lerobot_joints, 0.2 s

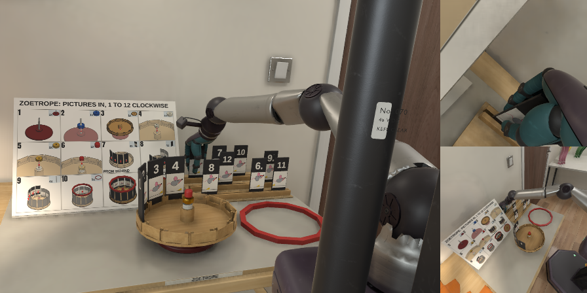R joints -8 77 49 37 -58 42 14, 777 308 63, 0 0 -100, 90 43 0, 7, tips 15 35 124, 21 58 125, 4 57 126, -12 58 122, -27 59 110. Torso joints 667. Base. Camera -407 314 460, 96 -7 -26, -5 -100 8
{"j1.pos": -7.7, "j2.pos": 76.9, "j3.pos": 49.3, "j4.pos": 36.8, "j5.pos": -57.8, "j6.pos": 41.9, "j7.pos": 14.5, "grip.pos": 7, "thumb_x.pos": 14.7, "thumb_y.pos": 35.4, "thumb_z.pos": 124.5, "index_x.pos": 21.4, "index_y.pos": 58.2, "index_z.pos": 125.5, "middle_x.pos": 4.0, "middle_y.pos": 56.9, "middle_z.pos": 125.7, "ring_x.pos": -12.4, "ring_y.pos": 58.5, "ring_z.pos": 121.7, "little_x.pos": -27.3, "little_y.pos": 59.3, "little_z.pos": 109.6, "t1.pos": 666.9, "forward.pos": 0.0, "left.pos": 0.0, "turn_left.pos": 0.0}

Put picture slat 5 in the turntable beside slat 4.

{"j1.pos": -7.8, "j2.pos": 76.9, "j3.pos": 49.3, "j4.pos": 36.8, "j5.pos": -57.8, "j6.pos": 41.9, "j7.pos": 14.5, "grip.pos": 0, "thumb_x.pos": 14.7, "thumb_y.pos": 40.4, "thumb_z.pos": 124.5, "index_x.pos": 21.4, "index_y.pos": 53.2, "index_z.pos": 125.5, "middle_x.pos": 4.0, "middle_y.pos": 50.9, "middle_z.pos": 125.7, "ring_x.pos": -12.4, "ring_y.pos": 53.5, "ring_z.pos": 121.7, "little_x.pos": -27.3, "little_y.pos": 53.4, "little_z.pos": 109.6, "t1.pos": 666.9, "forward.pos": 0.0, "left.pos": 0.0, "turn_left.pos": 0.0}
